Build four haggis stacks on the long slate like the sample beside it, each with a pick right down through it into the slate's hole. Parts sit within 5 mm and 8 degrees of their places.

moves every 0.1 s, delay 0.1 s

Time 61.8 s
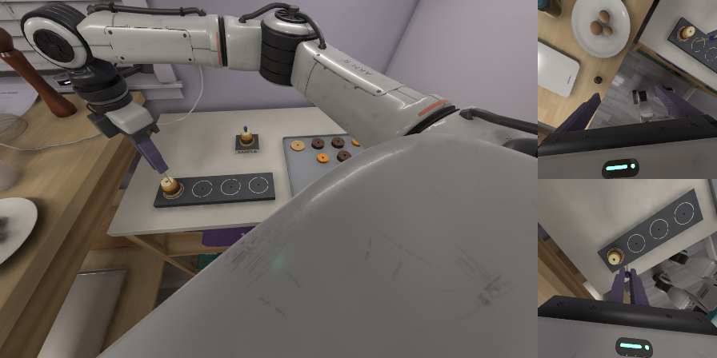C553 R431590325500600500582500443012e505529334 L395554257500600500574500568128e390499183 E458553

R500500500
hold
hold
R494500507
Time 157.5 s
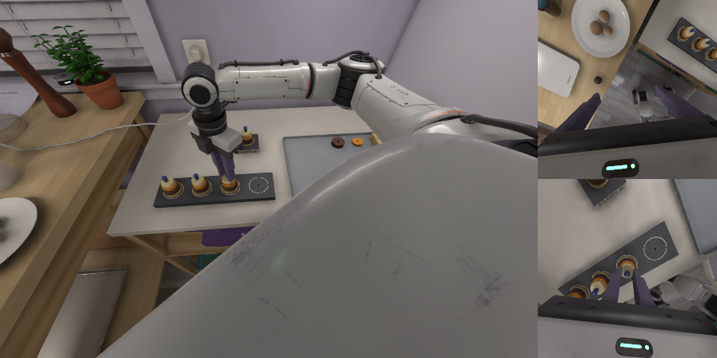C553 R468610336501600500582499443025e542546345 L395554257500600500574500568128e390499183 E458553

R531480502500500500540
R543489502499500500540
R550498503499500500540
R552504502500500499540
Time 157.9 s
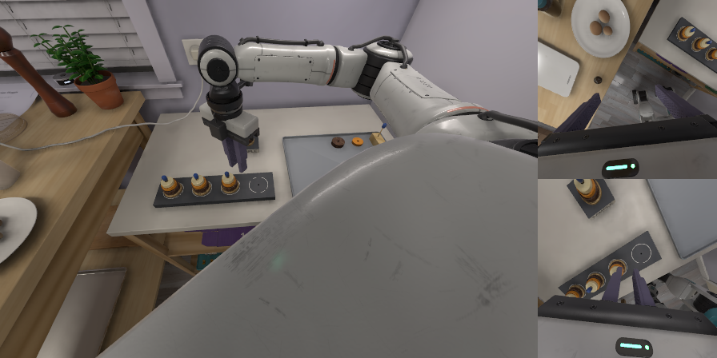C553 R480602336500600500582500443025e554542346 L395554257500600500574500568128e390499183 E458553

R552507502500500499531
R552508502
R552508501
R551508501
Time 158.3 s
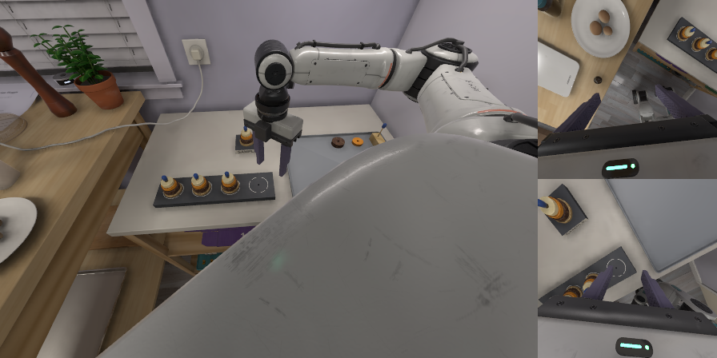C553 R503604338500600500582500443066e578541340 L395554257500600500574500568128e390499183 E458553

R552508500
R552508500
R552508500
R552508499
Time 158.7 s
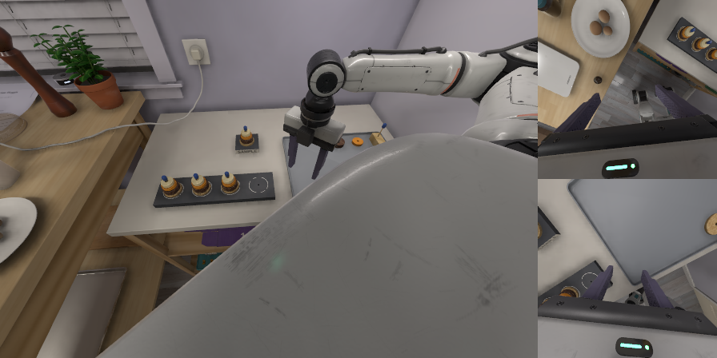C553 R526608338500600500582500443066e600536325 L395554257500600500574500568128e390499183 E458553

R552508499500500500500e533484454
R552508499e530486451
R552508498
R552508498
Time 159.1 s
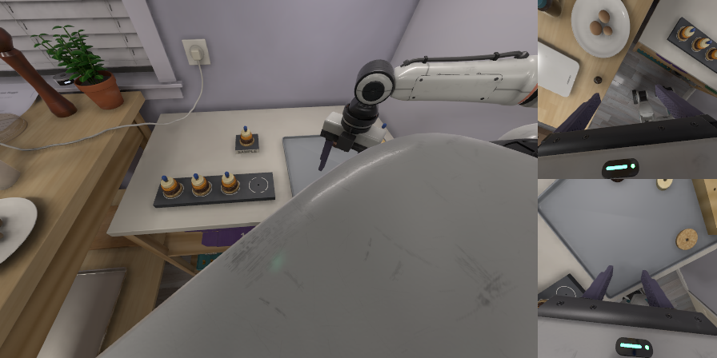C553 R550612338499600500582500443066e616529305 L395554257500600500574500568128e390499183 E458553

R552508497
R552508497
R551509497e507493464
R545510497
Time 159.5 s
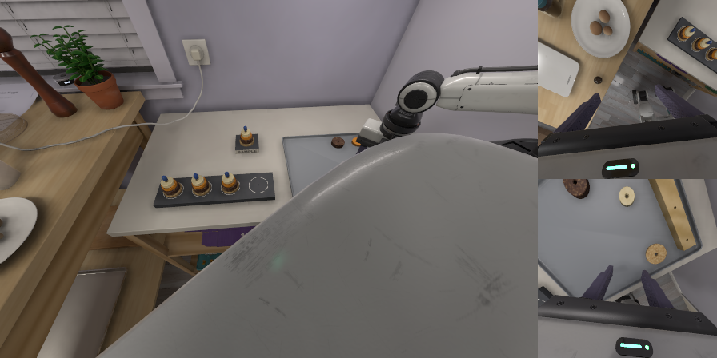C553 R573615337500600500582500443066e622523286 L395554257500600500574500568128e390499183 E458553

R537511497
R526510497
R516509499
R508506500
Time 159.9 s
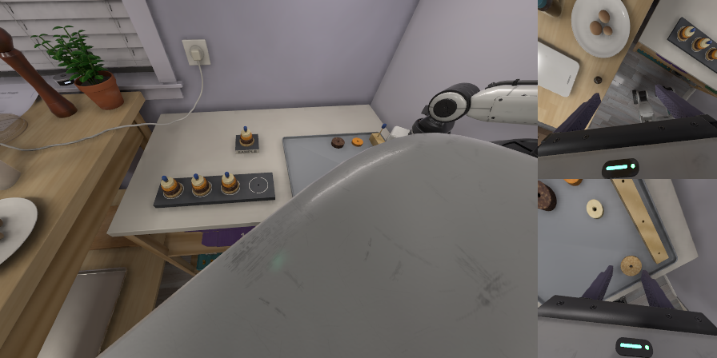C553 R589620335499600500582500443066e623521276 L395554257500600500574500568128e390499183 E458553

hold
hold
hold
hold
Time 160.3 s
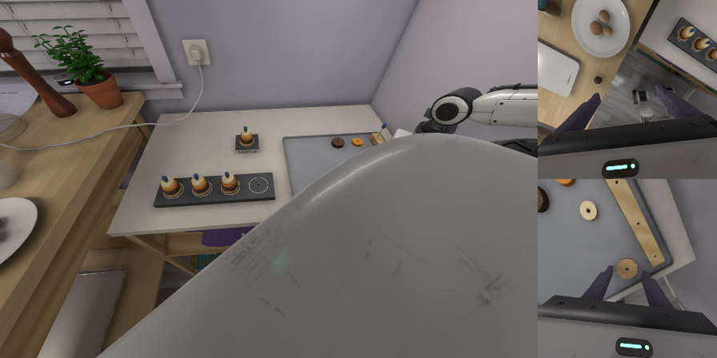C553 R591621335500600500582500443066e623521276 L395554257500600500574500568128e390499183 E458553

R500506500
R500512500
R500514500
R500513500
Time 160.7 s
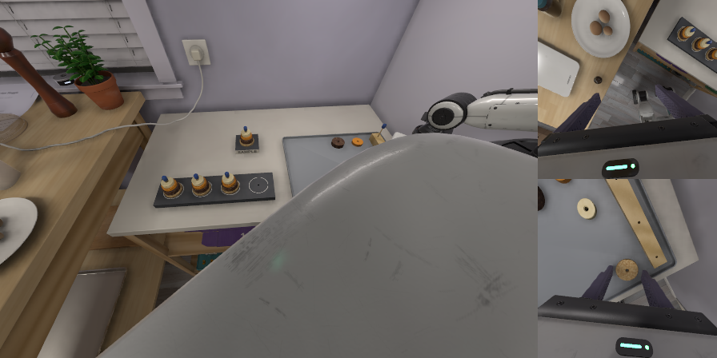C553 R591625335500600500582500443066e623522277 L395554257500600500574500568128e390499183 E458553

R500510500
R500507500
hold
R500501500
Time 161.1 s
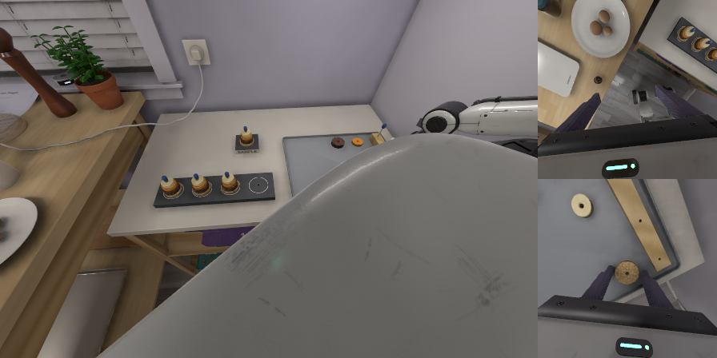C553 R591629335500600500582500443066e623522279 L395554257500600500574500568128e390499183 E458553

R500500500500500500486
hold
hold
hold
hold
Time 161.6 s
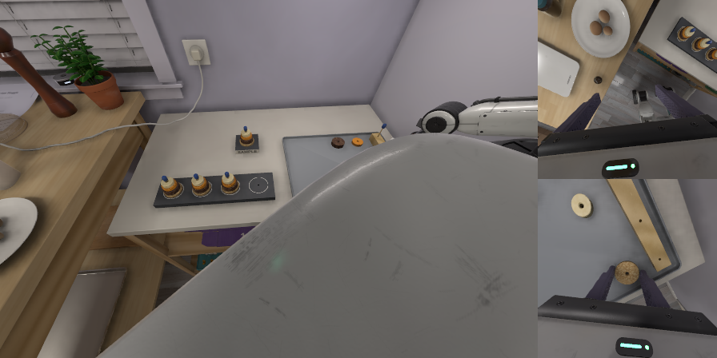C553 R591629335500600500582500443055e623523280 L395554257500600500574500568128e390499183 E458553

hold
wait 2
R500490500e501501493
R497480500
R484476501
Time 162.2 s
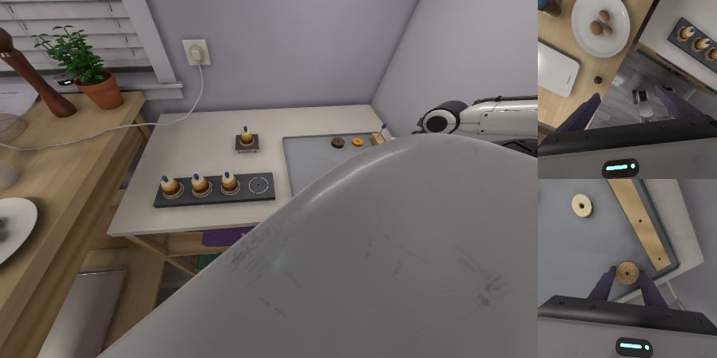C553 R591627335500600500582500443053e623523278 L395554257500600500574500568128e390499183 E458553

R470477502
R457484503
R450492503
R448497503e494513537
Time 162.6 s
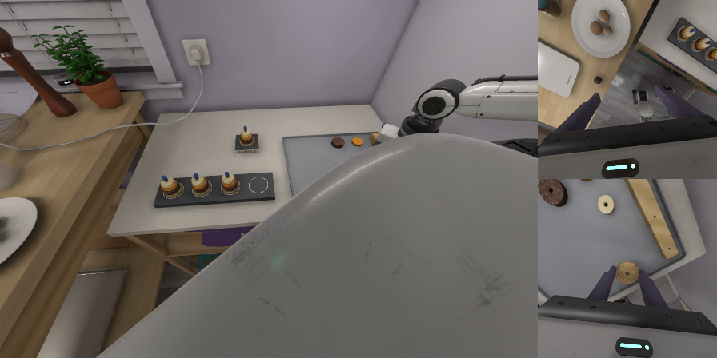C553 R579618336500600500582500443053e623522282 L395554257500600500574500568128e390499183 E458553

R448499503
R448499503
R448500502
R447500502
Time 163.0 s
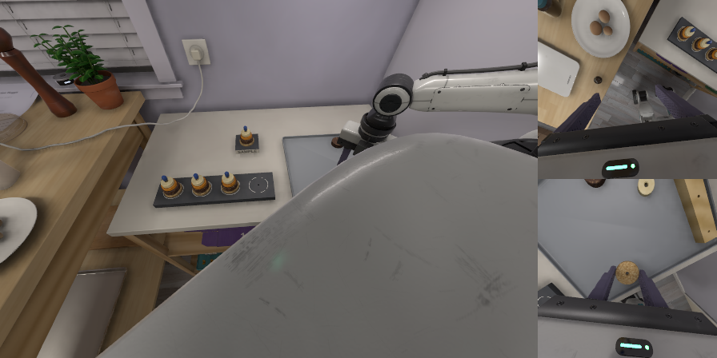C553 R556617337501600500582499443053e617528301 L395554257500600500574500568128e390499183 E458553

R448500502
R448500502
R448500501
R447500501
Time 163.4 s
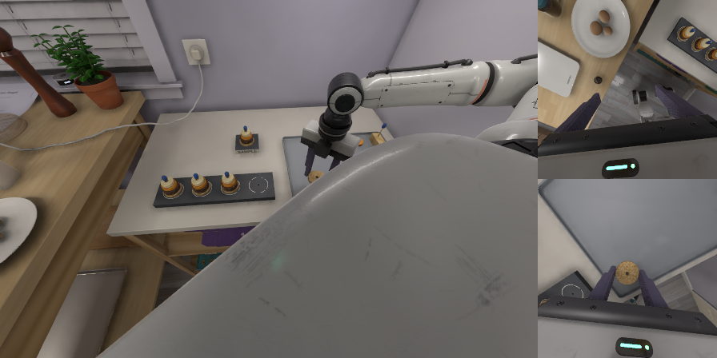C553 R533617338501600500582499443053e604535321 L395554257500600500574500568128e390499183 E458553

R447500501
R448501500e452510530
R449502500e452508525
R454503500
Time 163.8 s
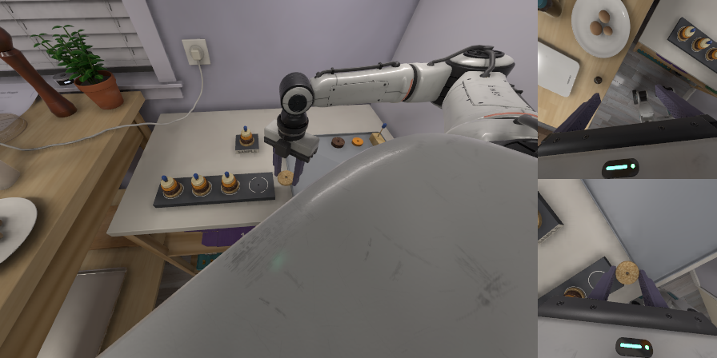C553 R509617338501600499582499443053e583542337 L395554257500600500574500568128e390499183 E458553

R462504499
R473506499
R483507500
R492505500
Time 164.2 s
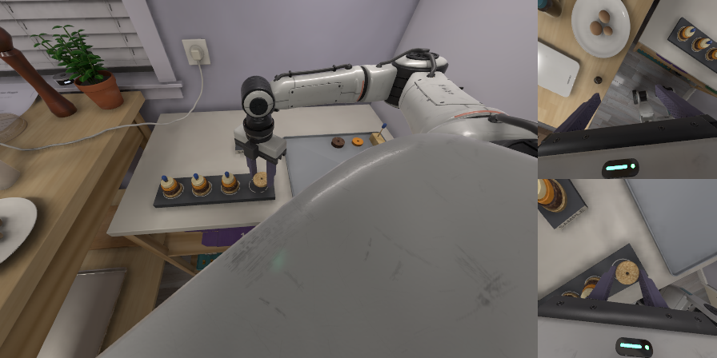C553 R492619337501600500582499443053e567546343 L395554257500600500574500568128e390499183 E458553

hold
hold
hold
hold
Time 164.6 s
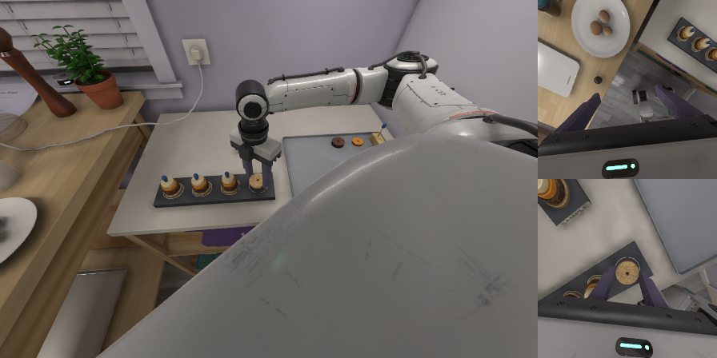C553 R490620337500600500582500443053e565546344 L395554257500600500574500568128e390499183 E458553

hold
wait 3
R500505500
R501509501
R501510500
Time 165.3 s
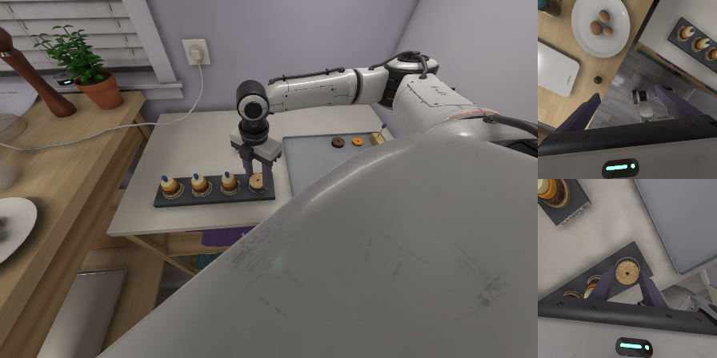C553 R490621337500600500582500443053e565547343 L395554257500600500574500568128e390499183 E458553

R500508500
R499505500
R500503500500500500511
R500502500
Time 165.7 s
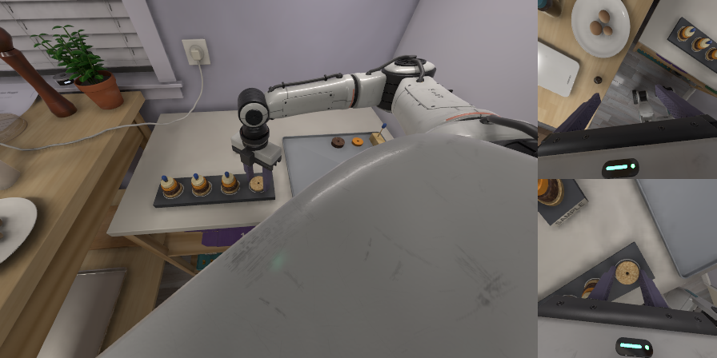C553 R490624338500600500582500443053e565548343 L395554257500600500574500568128e390499183 E458553

hold
hold
hold
hold
R501489500
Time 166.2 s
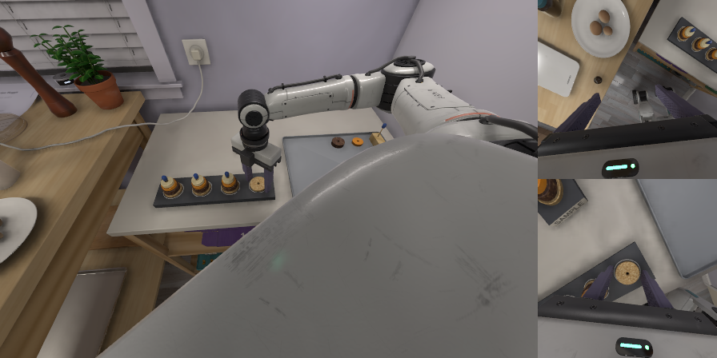C553 R490625338500600500582500443064e565548343 L395554257500600500574500568128e390499183 E458553

R504480503
R517479512
R531484521500500500495
R539490527
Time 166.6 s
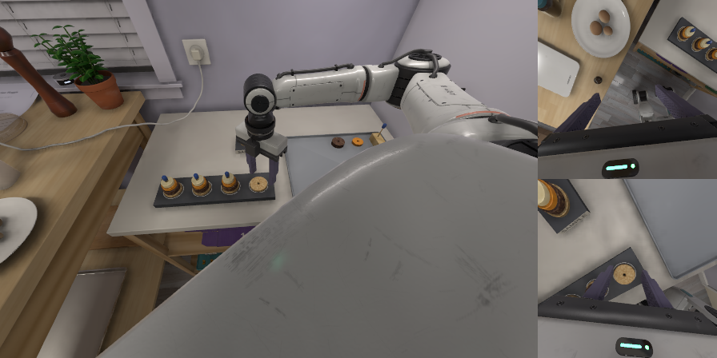C553 R496617341500600500582500443064e569545343 L395554257500600500574500568128e390499183 E458553

R542496528
R544500529
R544501530
R544501530
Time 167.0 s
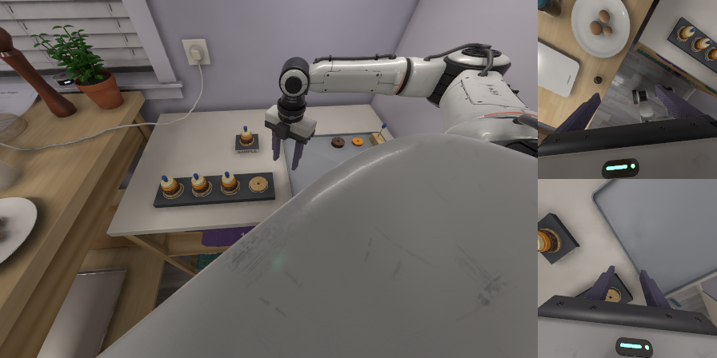C553 R514616354500600500582500443059e585542336 L395554257500600500574500568128e390499183 E458553

R544502530
R543502530
R543502530
R544502529
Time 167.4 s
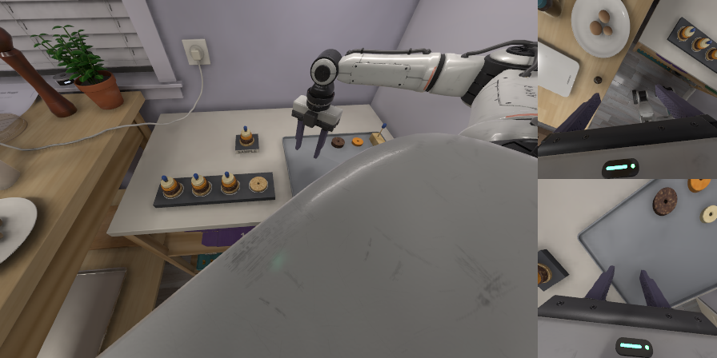C553 R534616368500600499582500443059e596538329 L395554257500600500574500568128e390499183 E458553

R544502530
R543503530
R542504529
R538505526
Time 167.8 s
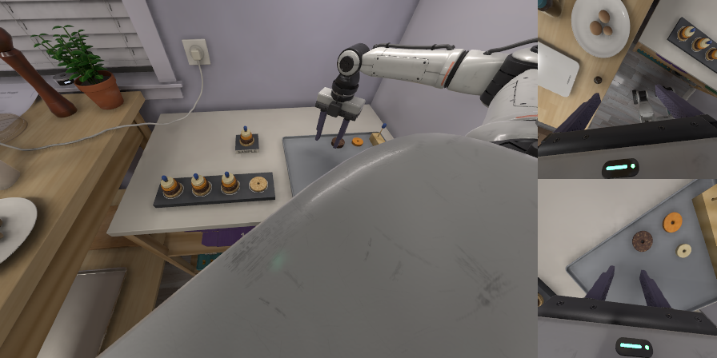C553 R553618381500600499582500443059e601537325 L395554257500600500574500568128e390499183 E458553

R533506522
R523508515
R513508509
R506505505
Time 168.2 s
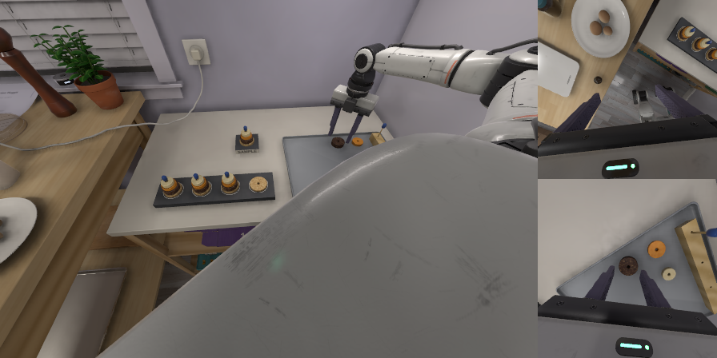C553 R565621390499600499582500443059e600537325 L395554257500600500574500568128e390499183 E458553

hold
hold
hold
hold
R500508500
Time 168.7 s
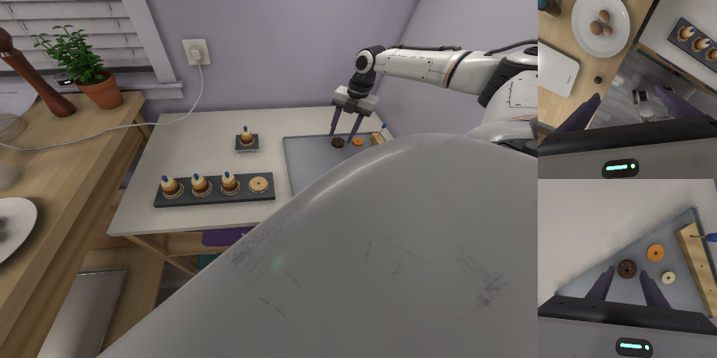C553 R566621390500600500582500443059e600537325 L395554257500600500574500568128e390499183 E458553

R500515500
R500515500
R500511500
hold
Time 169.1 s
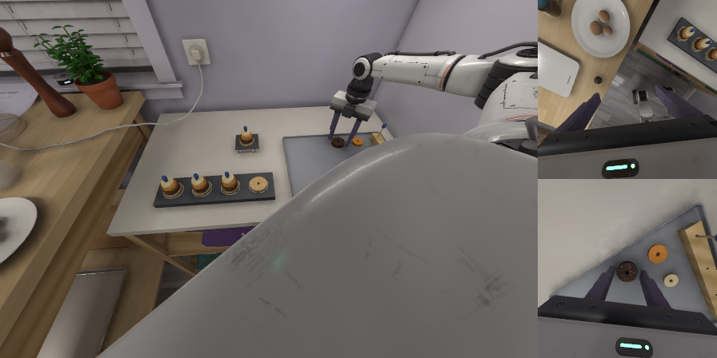C553 R567626390500600500582500443059e599538326 L395554257500600500574500568128e390499183 E458553

hold
R500500500500500500485
hold
hold
hold
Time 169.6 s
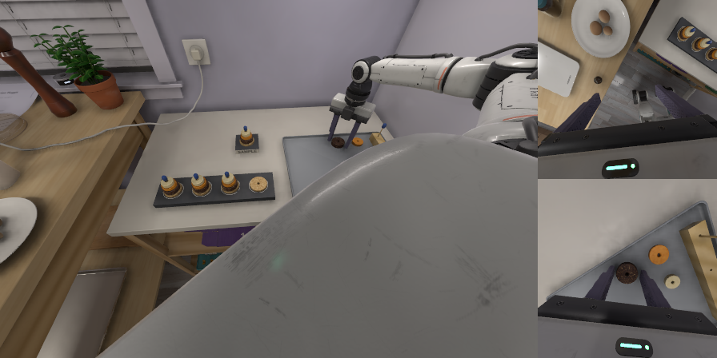C553 R567628390500600500582500443059e599538326 L395554257500600500574500568128e390499183 E458553

hold
hold
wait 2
R500489500
R497479498
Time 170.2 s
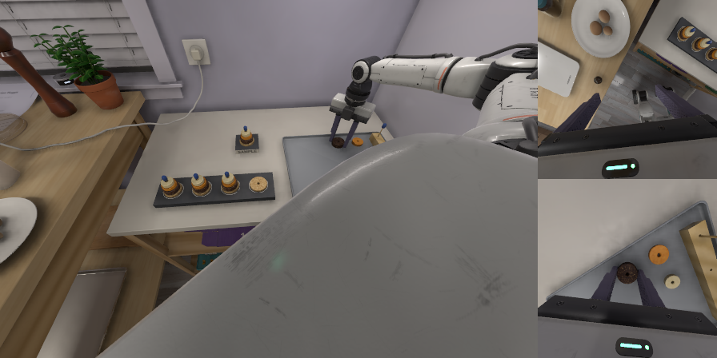C553 R567628390500600500582500443046e599538326 L395554257500600500574500568128e390499183 E458553

R486475491
R473476481
R463482475
R458491471
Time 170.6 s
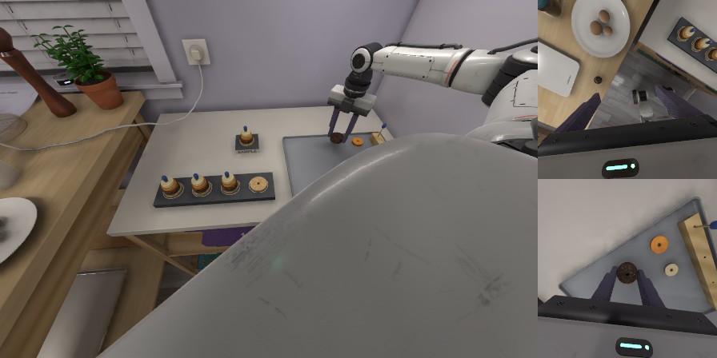C553 R560618386500600500582500443046e601536324 L395554257500600500574500568128e390499183 E458553

R455496470
R455498470
R456498470
R456499470
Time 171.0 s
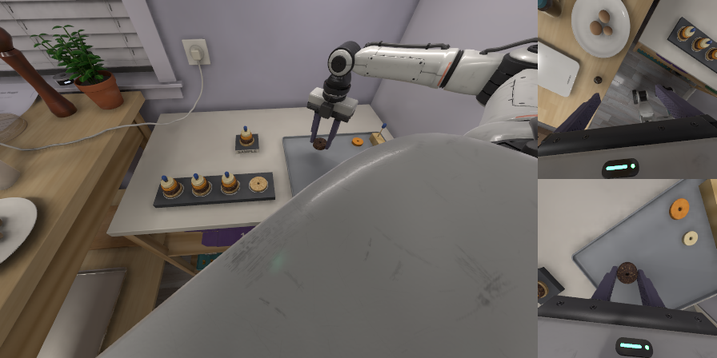C553 R541615373500600500582500443046e599537326 L395554257500600500574500568128e390499183 E458553

R455499470
R455498470
R456498470e474507517
R456499469
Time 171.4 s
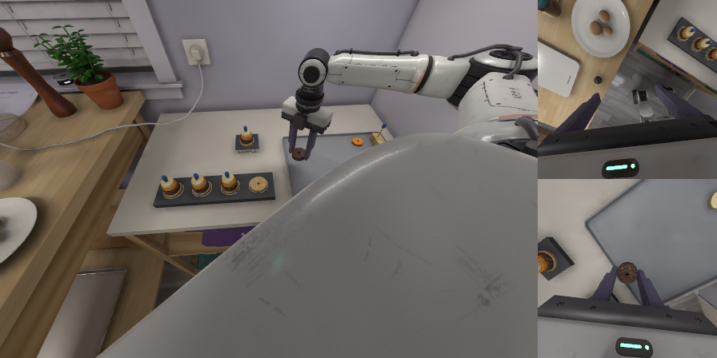C553 R521614359500600500582500443046e591541332 L395554257500600500574500568128e390499183 E458553

R455500470
R456501470
R461502473
R467503478
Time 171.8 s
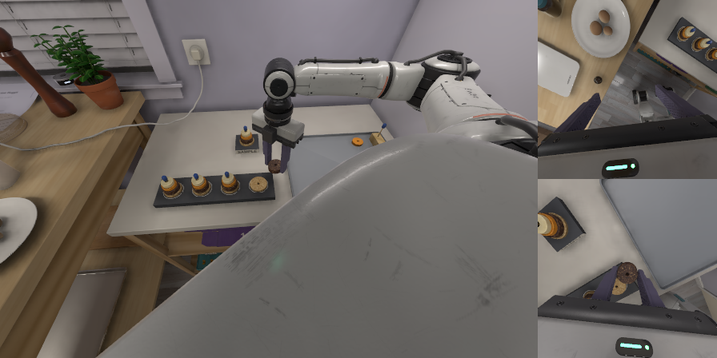C553 R502614346500600500582500443046e576546340 L395554257500600500574500568128e390499183 E458553

R476506484
R485507490
R493504495
hold
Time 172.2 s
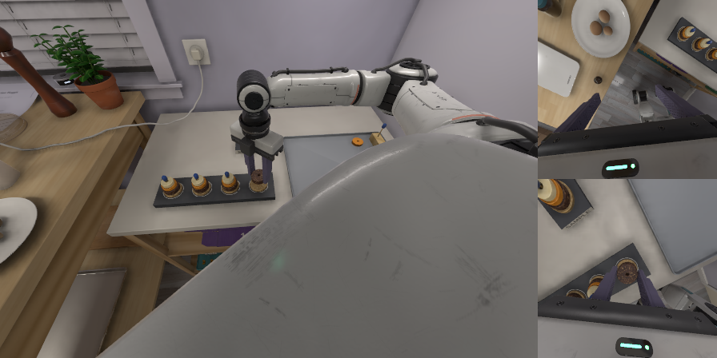C553 R490616338500600500582500443046e565550343 L395554257500600500574500568128e390499183 E458553

hold
hold
hold
R501505500
R501510500
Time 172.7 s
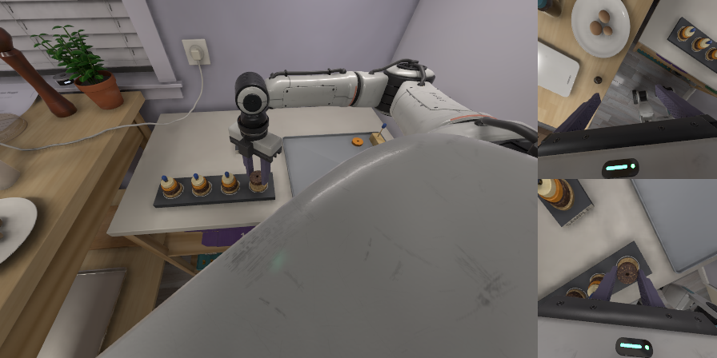C553 R490616338500600500582500443046e565550343 L395554257500600500574500568128e390499183 E458553

R500510500e500500500
R499508500
R500505501
R500503500500500500511
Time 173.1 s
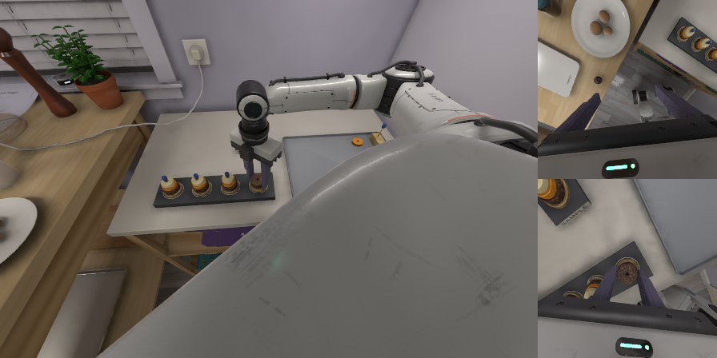C553 R490621338500600500582500443046e565550343 L395554257500600500574500568128e390499183 E458553

R500502500
hold
R500500500
hold
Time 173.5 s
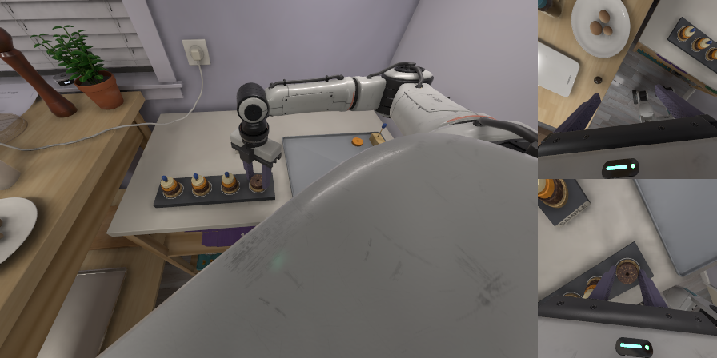C553 R490622338500600500582500443057e565551343 L395554257500600500574500568128e390499183 E458553

hold
R500490500
R502480501
R513476508
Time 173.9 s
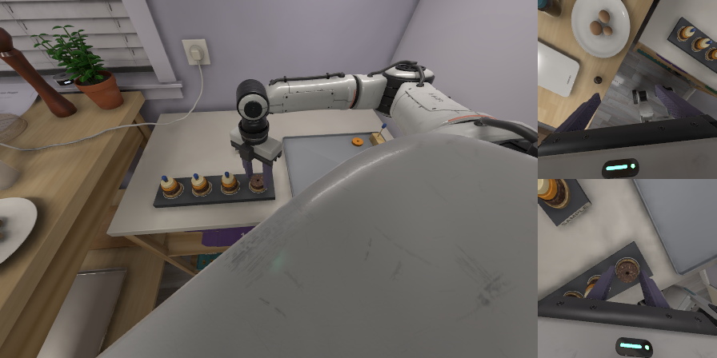C553 R490619338500600500582500443057e565550343 L395554257500600500574500568128e390499183 E458553

R527479515500500500495
R537487520
R542495523
R545500525
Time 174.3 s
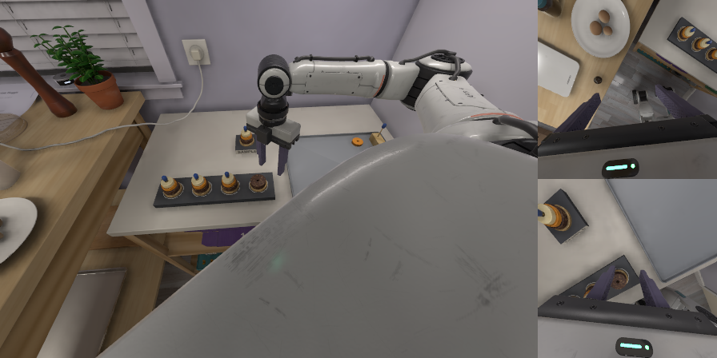C553 R503611345499600500582500443055e576545340 L395554257500600500574500568128e390499183 E458553

R545503525
R545504525
R545504525
R545504525
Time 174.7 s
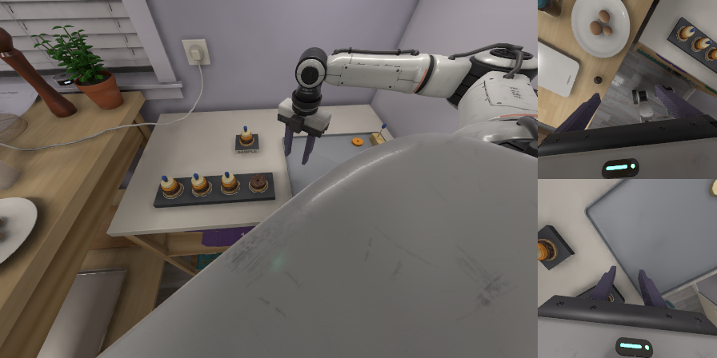C553 R523612356500600500582500443052e592540332 L395554257500600500574500568128e390499183 E458553

R545504525
R545504525
R545504525
R545504525
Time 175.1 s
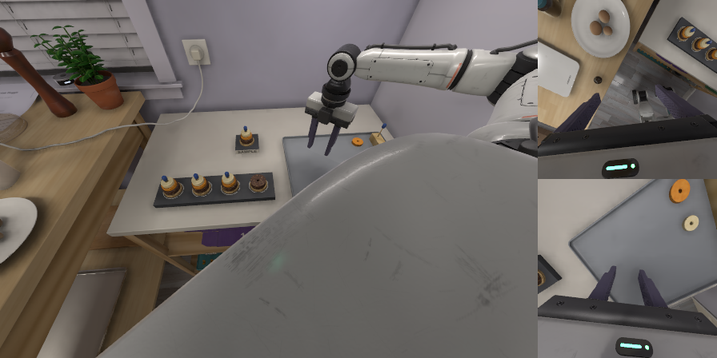C553 R543614368500600500582500443052e602536324 L395554257500600500574500568128e390499183 E458553

R544504525
R544504524
R545504525
R545505525
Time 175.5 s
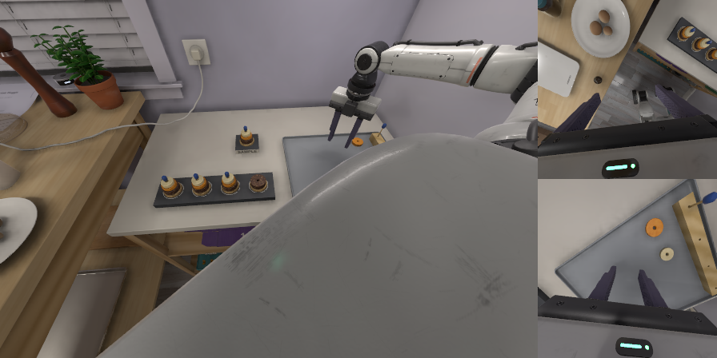C553 R563616379499600499582500443052e606533320 L395554257500600500574500568128e390499183 E458553

R544507524
R539508522
R532508518
R522508513
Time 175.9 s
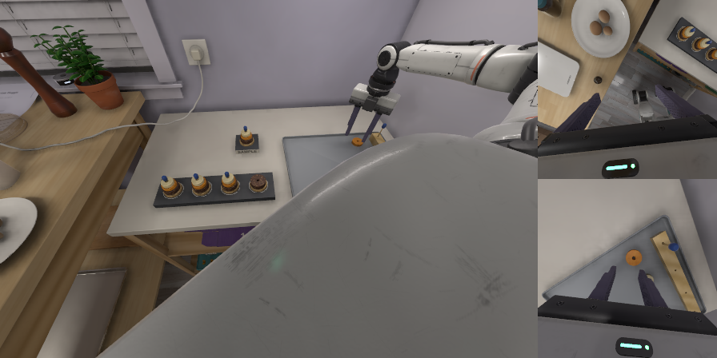C553 R581619389499600499582500443052e605533320 L395554257500600500574500568128e390499183 E458553

R513507508
R506505504
R502502501
hold
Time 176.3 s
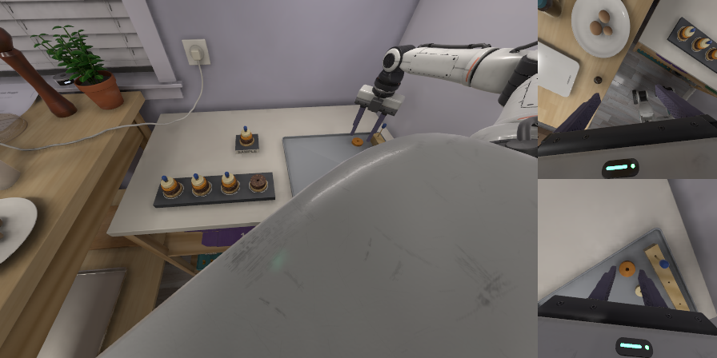C553 R586621392500600500582500443052e604535322 L395554257500600500574500568128e390499183 E458553

hold
hold
R500506500
R500512500
R500514500
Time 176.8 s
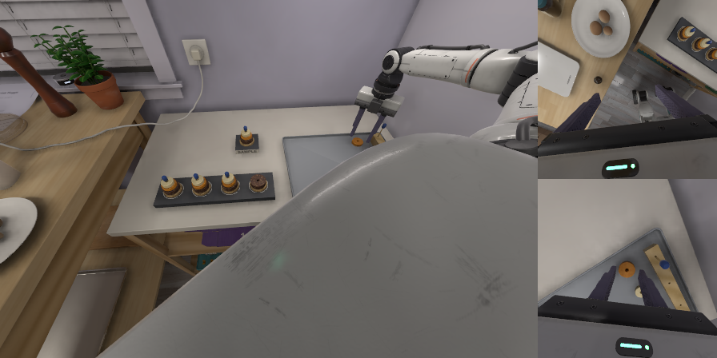C553 R586623392500600500582500443052e604535322 L395554257500600500574500568128e390499183 E458553

R500512500
R499509500
R500506499
R500503500
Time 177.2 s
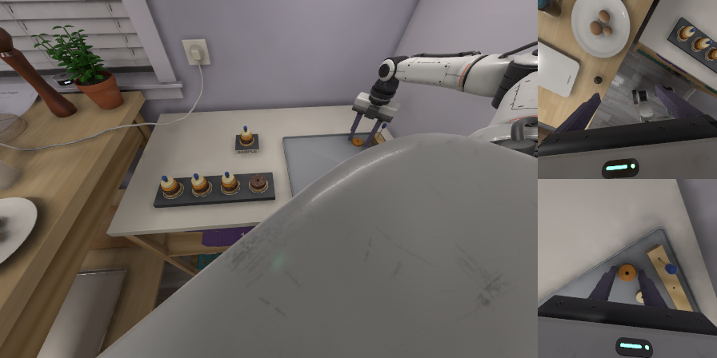C553 R586628392500600500582500443052e603536323 L395554257500600500574500568128e390499183 E458553

hold
R500500500
R500500500500500500487
hold
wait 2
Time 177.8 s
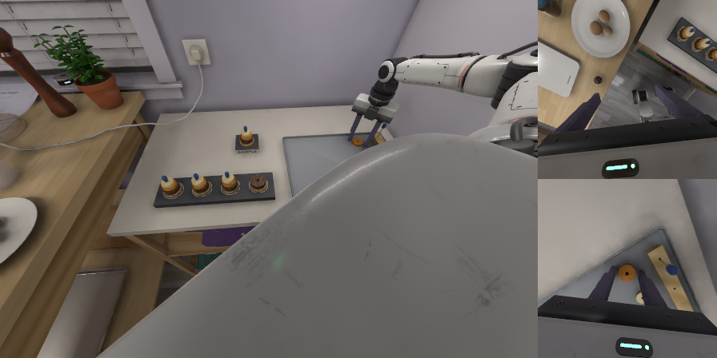C553 R586629392500600500582500443051e603536323 L395554257500600500574500568128e390499183 E458553

hold
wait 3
R500490500
R498480499
R487475493
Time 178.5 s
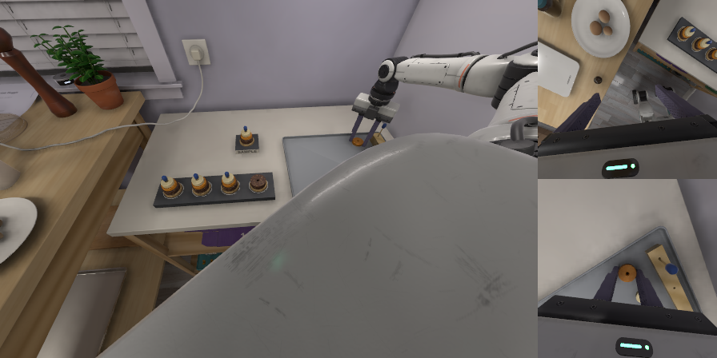C553 R586627392500600500582500443041e603536323 L395554257500600500574500568128e390499183 E458553

R474475486
R464481480
R459488476
R456493475
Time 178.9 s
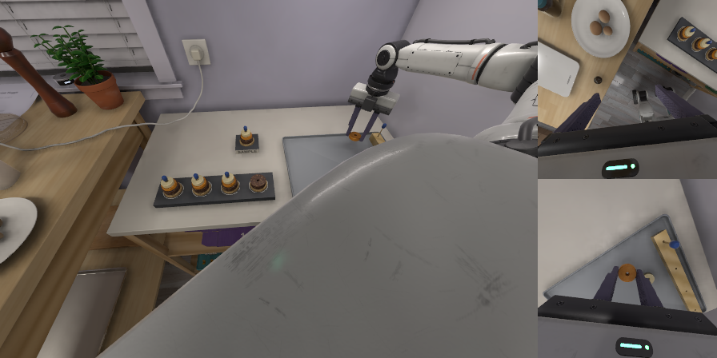C553 R576617386500600500582500443041e606532319 L395554257500600500574500568128e390499183 E458553

R455496475
R454497475
R455497475
R455497475
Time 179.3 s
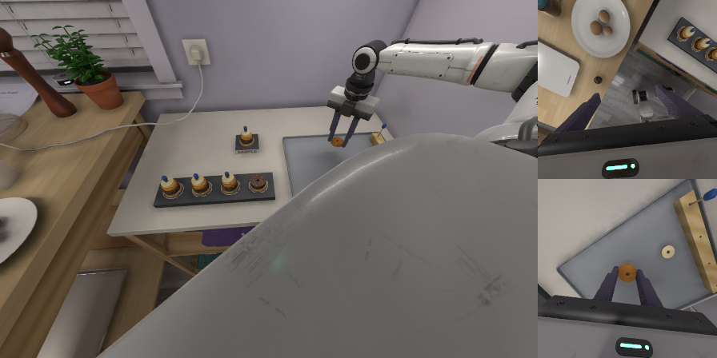C553 R556614375500600500582500443041e605533320 L395554257500600500574500568128e390499183 E458553

R455497475
R455497475
R455497475
R455497476
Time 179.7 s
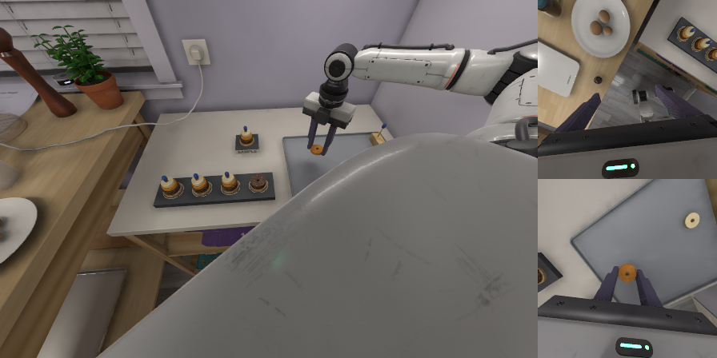C553 R536613364500600500582500443041e600537325 L395554257500600500574500568128e390499183 E458553

R455497475e475514519
R455497475e470512520
R455497475
R455498475
